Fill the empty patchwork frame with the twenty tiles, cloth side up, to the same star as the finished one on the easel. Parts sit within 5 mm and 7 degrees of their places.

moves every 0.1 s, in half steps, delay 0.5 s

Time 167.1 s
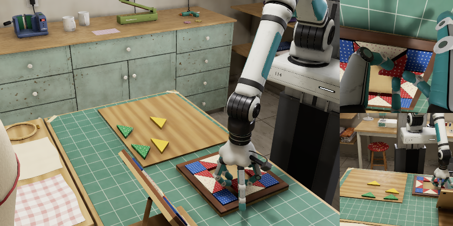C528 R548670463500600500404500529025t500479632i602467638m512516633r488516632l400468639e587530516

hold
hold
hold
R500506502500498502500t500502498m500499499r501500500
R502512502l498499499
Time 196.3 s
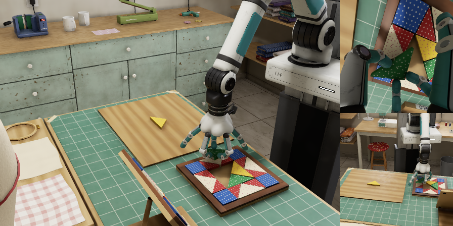C528 R539666491500600501513501401037t500473633i600467639m516522633r484522633l400467639e584521530

R500498502
hold
hold
hold
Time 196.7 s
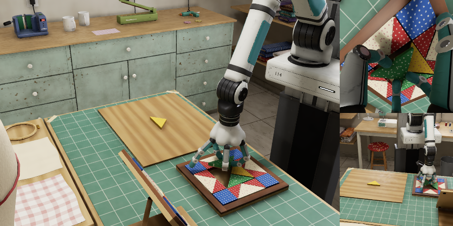C528 R544670487500600500548500412037t500474633i600467639m516522633r484522633l400467639e584523527

R498498506
hold
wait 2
R502506502
R502512502498498500500t500502499i501500500m498499499l499500499
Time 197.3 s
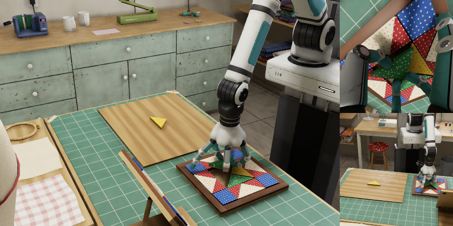C528 R544670487500600501548501412037t500474633i600467639m516522633r484522633l400467639e584523527

R500514502t500501499i502499499r502500500l497500499
R500512502i503499498l496499498
R502508504i503499497l496499497
R502506504i504499497m499499499r501499499l497499497
R502506504500502500500i504499497l497499497
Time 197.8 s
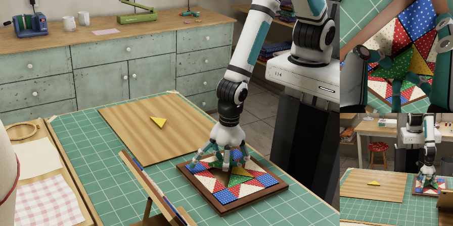C528 R544671487500600501548501412037t500474633i600467639m516522633r484522633l400467639e584523527

R502504504l497499498
R502502504i502499498r500499499l497499498
Ri502499498
Rt500501500
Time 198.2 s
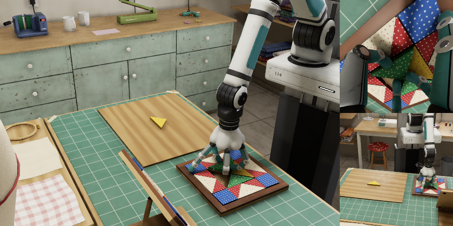C528 R544674488500600500549500413038t500473632i603466637m515522633r485523633l396466637e583525526

hold
hold
R500496502t500500499
Ri499500500m500501500r500501500
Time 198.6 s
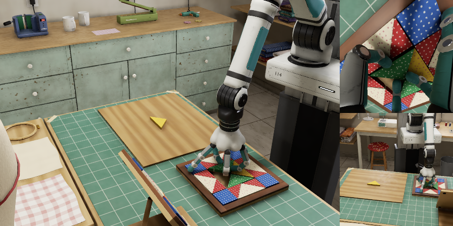C528 R545675488500600500548500412038t500473632i607466634m515522633r485522633l393465634e583525526

R500494502t500499500m501501500
R500492502t500499500r499502500
R500486504t500496500i502499499m503503500r497503500l498499498
R500480506500502500500t500496500l497499497
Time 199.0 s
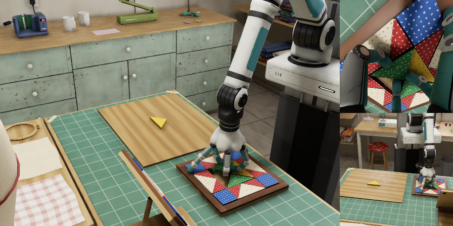C528 R545675488500600500548500412038t500473633i608465633m515522633r484522632l392465633e582525526

R494466512500514500500i503499498l496499497
R486456522500530500500i503499497
R474460540500558500500l498499498
R466472554500582498500i502500498
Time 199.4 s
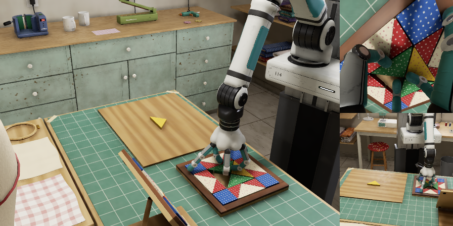C528 R545674488500600500548500412039t500473632i607465633m516523633r484523632l392465633e583525526

R460484560500594498500i502500499
R460494560500598500500i501500500
R460498560500600500500
R460498562500602500500
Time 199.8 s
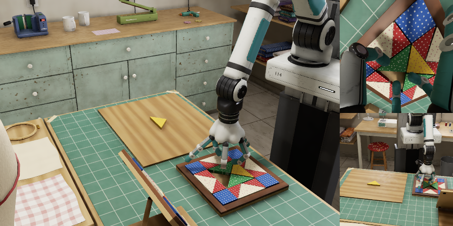C528 R543668490500600500538500408046t500469632i610464631m518525633r482526633l388464630e585521530

R460498562500602500500
R460498562502602500500
R460498560502600500500
R460498560500600502500
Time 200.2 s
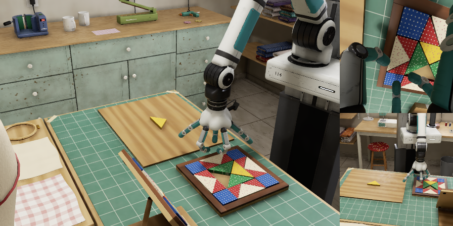C528 R535664502500600500473500404047t500469632i614463628m518525633r482526633l388463629e583518537

R460498560500602502500
R460498562500602500500
R462498562500600500500
R462500560502600500500
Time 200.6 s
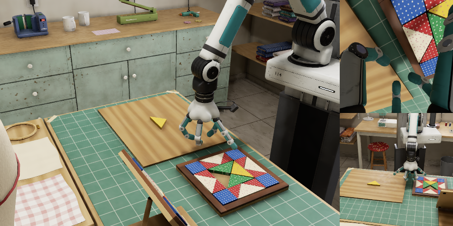C528 R526664516501600500410500457047t500469632i613463629m518525633r482526633l387463629e577519545

R462500560502602500500
R460498560500602500500
R460498560500602500500
R460498560500602502500
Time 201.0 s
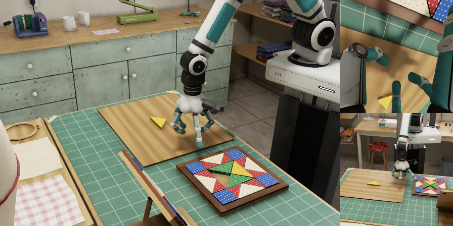C528 R517664529500600499405500530047t500469632i613463629m518525633r482526633l387463629e574519552

R462498560502600502500
R462498560502600500500
R462502560500602500500
R462508558500602500500
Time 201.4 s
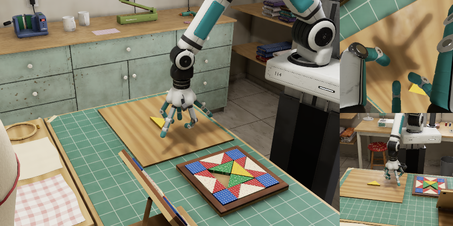C528 R508664542500600499451501587047t500469632i613463629m518525633r482526633l387463629e569522558

R466512554500598500500
R470518548502590502500
R478516534502568502500
R488512520500544500500
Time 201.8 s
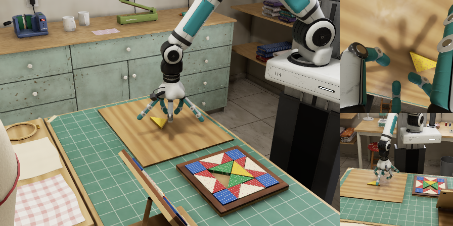C528 R500664555500600500524500597047t500469632i613463629m518525633r482526633l387463629e565525564

R498506508500522500500
R500500502
hold
hold
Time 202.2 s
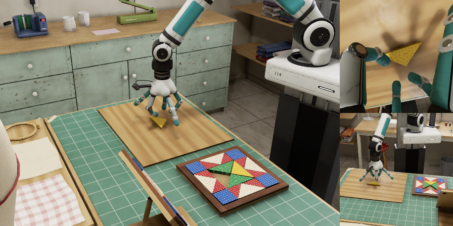C528 R492667566500600500580500560047t500469632i613463629m518525633r482526633l387463629e560529568

hold
hold
R504498498
hold
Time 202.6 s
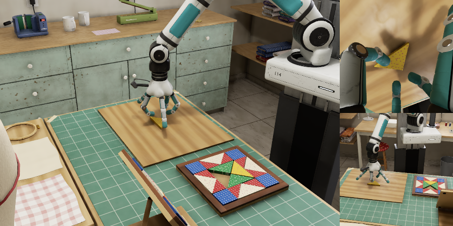C528 R491669567500600500588500547047t500469632i613463629m518525633r482526633l387463629e559530569

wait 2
R502516500
R504532500
R504536500
R502528500
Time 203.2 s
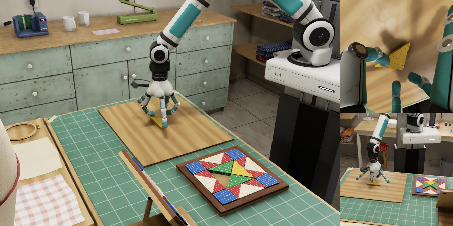C528 R491669567500600500588500548047t500469632i613463629m518525633r482526633l387463629e560530569

R502518500
R502510500
R502504500
hold
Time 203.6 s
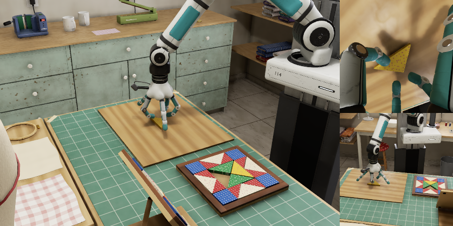C528 R492672567500600500588500548047t500469632i613463629m518525633r482526633l387463629e558532569

hold
hold
Rt500502500m498497500r502497500
Rt500504500m497496500r503496500
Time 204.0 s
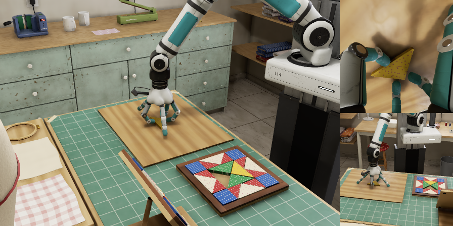C528 R491677567500600500588500548047t500469632i613463629m518525633r482526633l387463629e556535569

Rm497496500r503496500
Rm497496500r503496500
Rt500503500m497496500r503496500
Rm499499499r500499499l500500501
Rt500504498i497501502m499498498r501499498l504502504
Ri495501504l506502505
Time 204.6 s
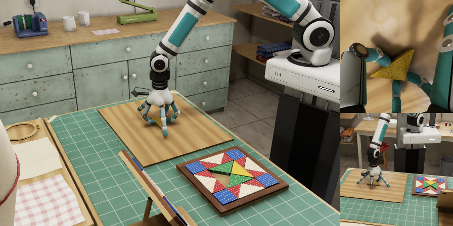C528 R491677567500600500588500548041t500471632i613463629m516523633r484523633l387463629e555535569

R504496500t500503498i495502504
R504488502t500502499i494502505l502501502
R504474500500492500500i494502505
R504458496500478500500i494502504
R510450486500456502500
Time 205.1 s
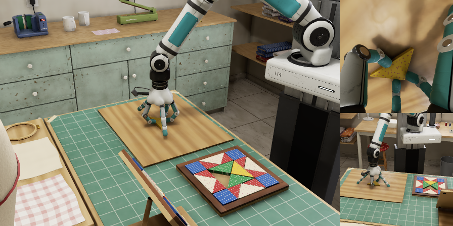C528 R491677567500600500588500548038t500473633i612464630m516521633r484522633l388463630e556535569

R516454472500430502500i497501502m498498498
R524464460500410500500
R528474454500402498500
R532484450500398498500
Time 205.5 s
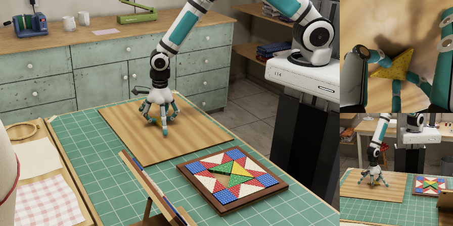C528 R492674567500600500586500551037t500473633i604466637m516521633r484522632l395466636e558532568

R532490450500398500500
R532496448500398500500
R532498448498398500500
R532498448498396500500
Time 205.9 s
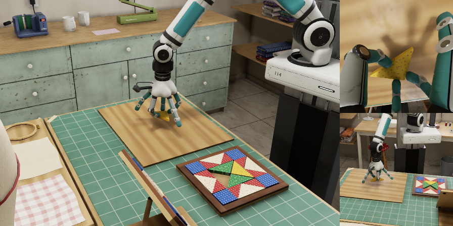C528 R495665560500600500546500589037t500473633i600467639m516521633r484522632l394466636e564526565

R532498450500398500500
R532498450500398500500
R532498448500398498500
R530498448500398498500m497499499l501500500
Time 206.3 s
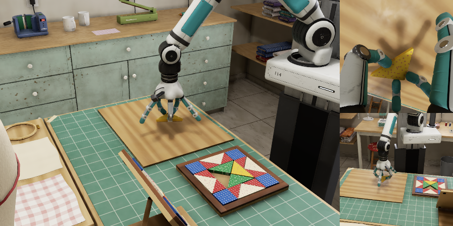C528 R502664549500600500473500596037t500473633i600467639m516521633r484522632l394466635e567523559

R530498448498398500500
R532498450498398500500
R532498450500398500500m498499499r502499499l504501503
R530498448500398500500
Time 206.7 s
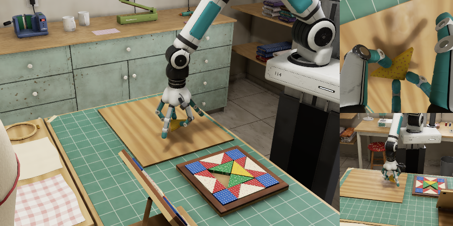C528 R508664538500600500414500551037t500473633i600467639m516521633r484522632l394466635e570522554

R530498448498398500500
R532498450498398498500
R532498450500398500500
R530498450500396500500
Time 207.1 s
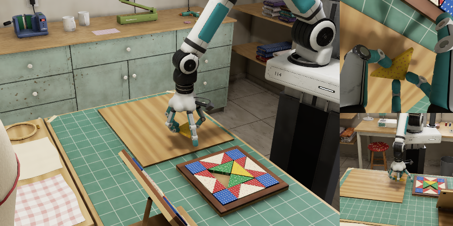C528 R515664526500600500403500477038t500473633i600467639m515522633r484522632l395466636e573521548

R532498450500396500500
R532498450500398500500
R530498448498398500500
R530498448498398500500
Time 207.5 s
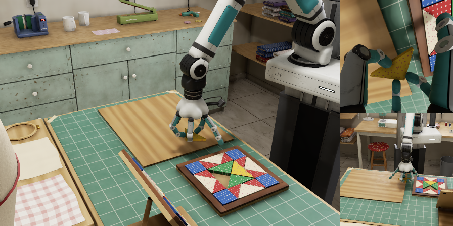C528 R521664515500600500445500417038t500473633i600467639m515522633r484522632l399467639e576520543

R530500450500398500500
R530500450500398500500
R530500450500398500500
R532502450498398500500
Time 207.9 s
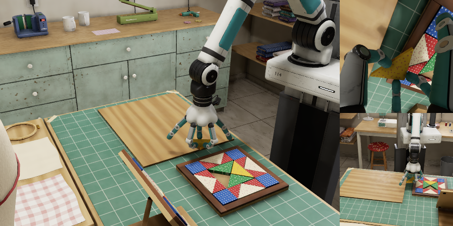C528 R527664503500600500518500402038t500473633i600467639m515522633r484522632l399467639e579520538

R530508452498398500500
R528514454500400500500
R524520458500402500500
R520522470500418500500
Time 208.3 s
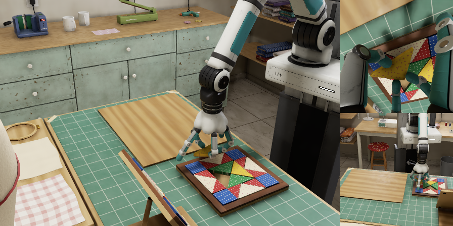C528 R534664492500600500581500441038t500473633i600467639m515522633r484522632l399467639e582521532

R512516482498444500500
R506510492498468498500
Rt500503498r503500499
R500500504500498500500
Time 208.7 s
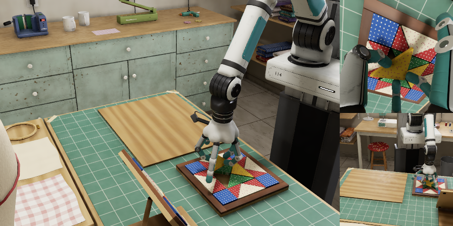C528 R540667481500600501599500512038t500473633i600467639m515522633r484522632l399467639e584524526

R500498504
hold
R500500502t500502499m498499499r501499500l499500499
R500508504t500501499i502499499
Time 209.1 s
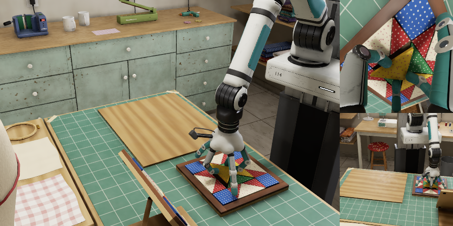C528 R542670477500600500588500548038t500473633i600467639m515522633r484522632l399467639e584526523

R500514506500498500500i503499498l497499498
R498514504i504499497m499499499r501499499l496499497
R498512502i504499497l496499497
R500508502t500500501i504499497r500499499l497499497
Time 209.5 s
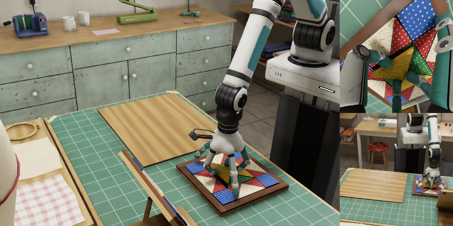C528 R542670477500600500588500548038t500474632i600467639m516522633r485523632l399467639e584526523

R500504502l497499498
R500504502i502499498m500499500l497499498
Rt500501499i502499498
R500500502r501499500
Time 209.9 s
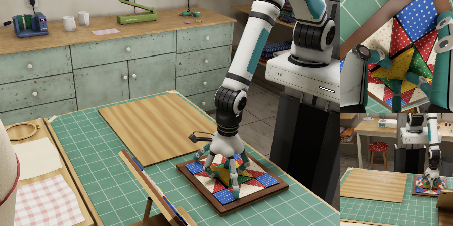C528 R542673478500600500587500548038t500474632i603466637m515522633r485523633l396466637e582528522

Rr500499500l499499499
Ri501500499m500499499
Rl498499498
hold
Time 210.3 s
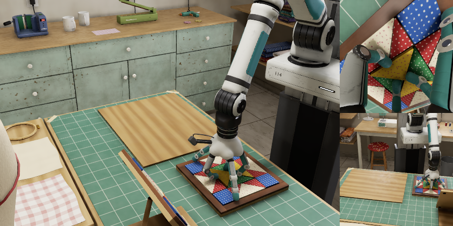C528 R542675477500600500587500548038t500473633i606466635m515522632r484522632l392465634e582529521

Rm499499500
R498500504l500501500
Ri501500500
hold
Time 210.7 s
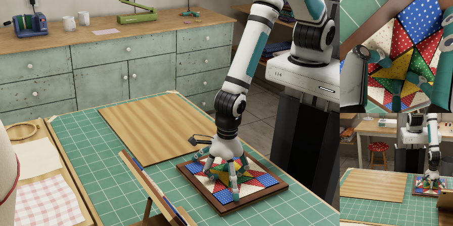C528 R542675477500600500587500548038t500473632i608465633m516522633r484522633l391464633e582529521

hold
R500496502
R500494502t500501500i500500499m500500499
R500494504t500499500i501500499m500501500r500501500
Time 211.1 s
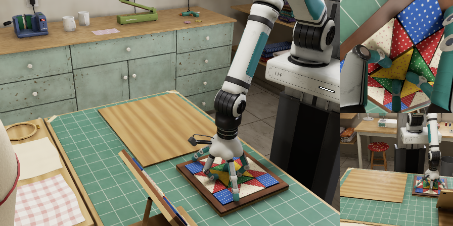C528 R542675478500600500587500548038t500473632i608465633m516522633r484522633l390465632e582529521

R500492504i500500499m501501500r499501500
R500482502t500498500m501502500r499502500
R500466502t500496500i501499499m503504500r497503500l498499499
R500438502i503499498l498499498
